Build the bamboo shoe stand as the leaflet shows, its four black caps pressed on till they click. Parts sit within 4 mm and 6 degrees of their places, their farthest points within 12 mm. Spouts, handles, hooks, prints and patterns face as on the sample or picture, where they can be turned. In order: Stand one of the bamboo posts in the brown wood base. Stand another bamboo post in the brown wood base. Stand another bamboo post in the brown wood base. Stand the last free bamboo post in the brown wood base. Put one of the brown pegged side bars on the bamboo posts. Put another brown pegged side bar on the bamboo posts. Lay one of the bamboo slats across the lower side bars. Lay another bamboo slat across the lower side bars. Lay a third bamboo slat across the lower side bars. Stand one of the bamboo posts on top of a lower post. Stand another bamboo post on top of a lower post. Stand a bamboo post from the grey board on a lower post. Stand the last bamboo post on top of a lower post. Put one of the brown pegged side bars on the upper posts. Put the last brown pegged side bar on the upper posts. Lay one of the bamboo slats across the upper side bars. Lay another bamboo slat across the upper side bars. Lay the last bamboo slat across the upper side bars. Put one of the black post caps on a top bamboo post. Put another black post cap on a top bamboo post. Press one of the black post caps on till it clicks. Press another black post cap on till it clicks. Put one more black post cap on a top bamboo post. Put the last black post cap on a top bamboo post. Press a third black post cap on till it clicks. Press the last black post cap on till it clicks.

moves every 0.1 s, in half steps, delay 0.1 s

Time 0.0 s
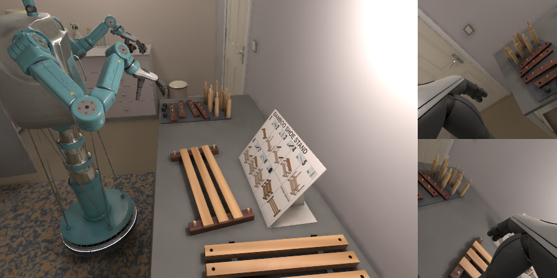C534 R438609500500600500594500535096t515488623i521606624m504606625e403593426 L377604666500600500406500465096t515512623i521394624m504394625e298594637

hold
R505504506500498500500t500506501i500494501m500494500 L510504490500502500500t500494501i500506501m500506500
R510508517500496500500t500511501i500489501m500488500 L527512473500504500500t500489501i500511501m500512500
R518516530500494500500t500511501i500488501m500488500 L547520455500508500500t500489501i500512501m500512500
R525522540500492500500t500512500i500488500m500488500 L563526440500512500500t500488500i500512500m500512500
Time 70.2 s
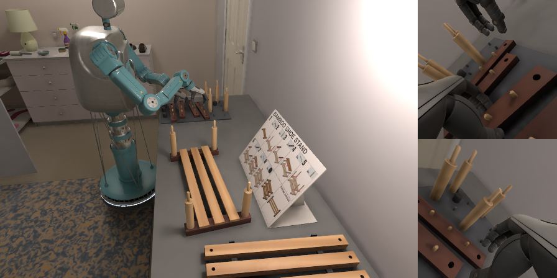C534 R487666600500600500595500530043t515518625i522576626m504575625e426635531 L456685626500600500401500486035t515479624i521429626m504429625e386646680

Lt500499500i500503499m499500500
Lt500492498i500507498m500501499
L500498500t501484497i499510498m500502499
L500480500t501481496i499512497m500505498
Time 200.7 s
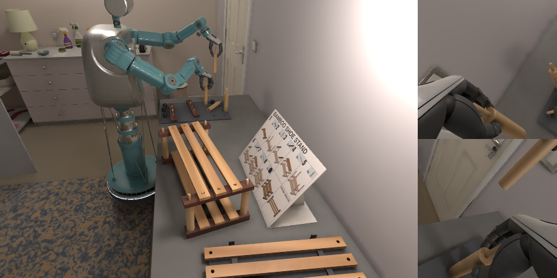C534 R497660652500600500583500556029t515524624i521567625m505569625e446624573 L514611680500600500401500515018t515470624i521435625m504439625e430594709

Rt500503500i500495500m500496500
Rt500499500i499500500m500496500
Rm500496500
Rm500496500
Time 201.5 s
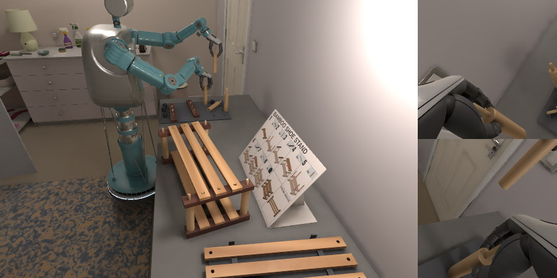C534 R497660651500600500583500556023t515524624i520565625m505560625e446624573 L514611680500600500401500515018t515470624i521435625m504439625e430594709

Rt500501500i500499500m499500500
Rt500507499i500496499m500500499
Rt500509499i500494499m500500499
Rm500498499
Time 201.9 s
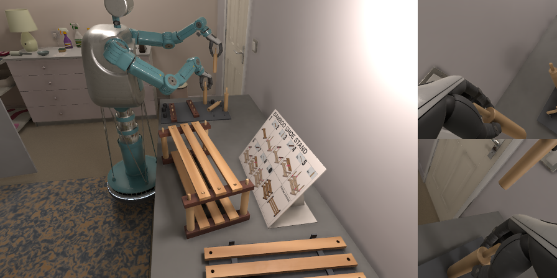C534 R497660651500600500583500556021t515525624i521564625m504558625e446624573 L514611680500600500401500515018t515470624i521435625m504439625e430594709

Rt501507498i499494498m500497499
Rt501509498i499493498
Rt501511497i499492497m500497499
hold
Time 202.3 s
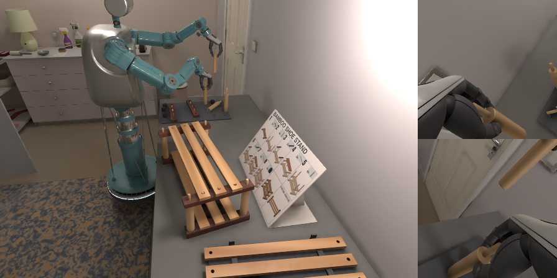C534 R497660651500600500583500556018t515527624i521563625m504557625e446624573 L514611680500600500401500515018t515470624i521435625m504439625e430594709

Ri500491498m500497499
hold
hold
hold
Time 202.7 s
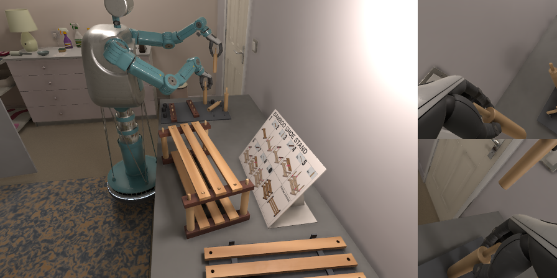C534 R497660651500600500583500556017t515527624i522563626m504556625e446624573 L514611680500600500401500515018t515470624i521435625m504439625e430594709

hold
R500496500
R500476500 L496498502500498500500
R500450500e515480496 L489496505500496500500
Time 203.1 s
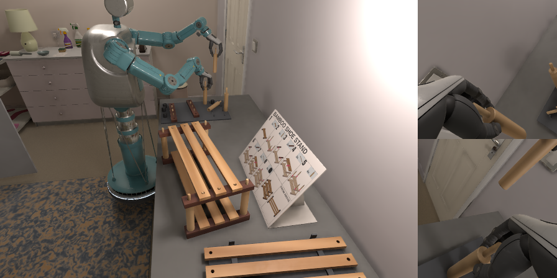C534 R497659651499600500583500556017t515527624i522563626m504556625e446623573 L514611680500600500401500515018t515470624i521435625m504439625e430594709

R500422500t502511498e523468499 L484496505500494500500
R500402500e524460505 L483496507500494500500
R500392500t502512497i499491497e525454510 L479494509500494500500
R500392500500500500500t502514496i499490496m500496498e525448513 L475492511500494500500
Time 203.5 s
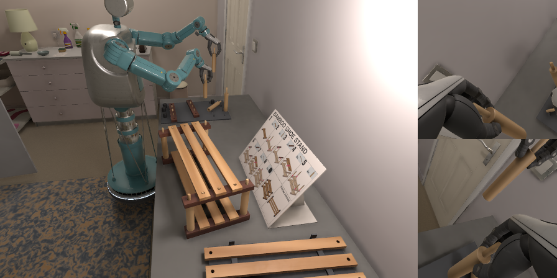C534 R497644651500600501583500556017t515527624i522563626m504556625e450618573 L511610682500600500401500512018t515470624i521435625m504439625e428595711

R499390502t503516496i499488496 L472490512502492501500
R501390498 L469490512500490500500
R508398486e526434502 L466490513499490502500
R516410467e530424472 L466490513499490502500
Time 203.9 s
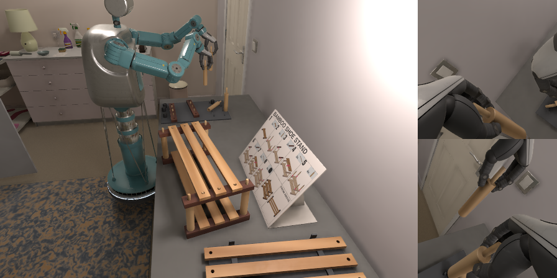C534 R497621651500600501583500556016t516528624i522563626m504556624e455606576 L505608684500600501400500506018t515470624i521435625m504439625e426596715

R532440439500498500500e527440443 L467488511500490500500
R544468416e514472429 L465488511500490500500t501486496i500512496m500504498e485500524
R548486404 L466490513500490503500
R548488404500498500500 L466490513499490502500
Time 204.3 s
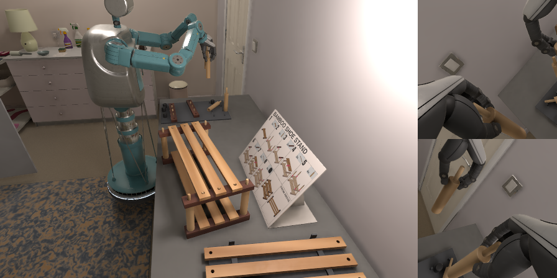C534 R503607639500600501582500557016t516528624i522563626m504556624e460595566 L498606687500600500400500498018t515470624i521435625m504439625e422598720

R548492404500496500500 L469490512500490500500
R550490403 L470492510500490500500
R550490403499498502500 L473492510500492500500
R549490405 L476492510500492500500
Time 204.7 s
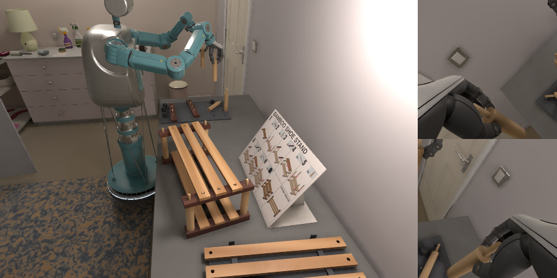C534 R515605616500600501581500559016t516528624i522563626m504556624e460594550 L490604689500600500401500490018t515470624i522435625m504439625e419598724

R548490406500498500500 L481492509e491494513
R546490410 L485494507500496503500e491488516
R536492427498498499500 L486496505500496503500e492486514
R524494450t501516495i498487495m501497499 L489496505500496500500e493490513
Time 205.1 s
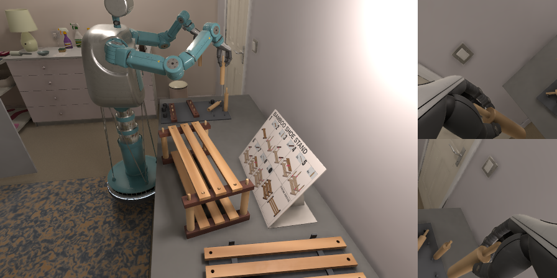C534 R524603598499600501580500560016t516528624i522563626m504556624e459592544 L486603691500600500401500486018t515470624i522435625m504439625e418597726

R513496475 Le494494508
hold
hold
hold
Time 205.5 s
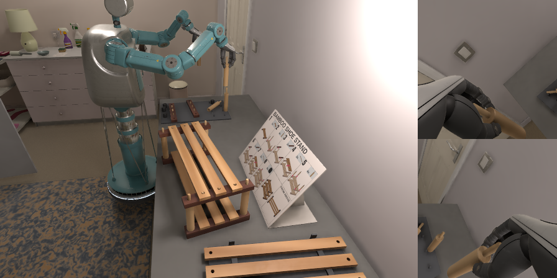C534 R528602592500600500580500560016t516528624i520563625m504556624e458590541 L485602692500600500401500485018t515470624i522435625m504439625e417595728

hold
B500496500
B499491500
B498485499
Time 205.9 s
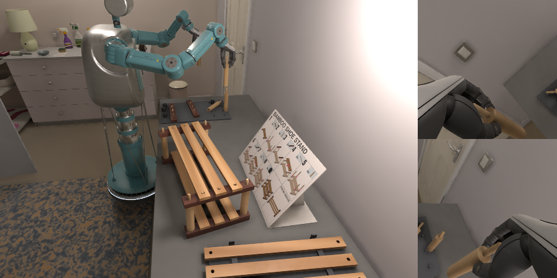C534 R528602591500600500580500560016t516528624i520563625m504556624e459590541 L485602691500600500401500485018t515470624i522435625m504439625e417595727

B497478499
B496472499
B496467498
B495461498
